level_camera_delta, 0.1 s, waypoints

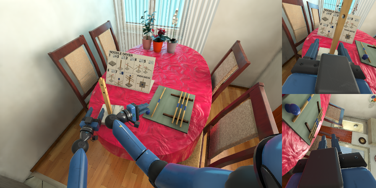R 32 603 499, 80 18 57, -5 -93 36, 18. L -263 615 483, 12 0 99, 99 0 -12, 62. Base. Head -14 45. Camera 782, 0 70 71, 100 0 0

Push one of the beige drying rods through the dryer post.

R550510500506514525500 L530500520500500501500 B500500501
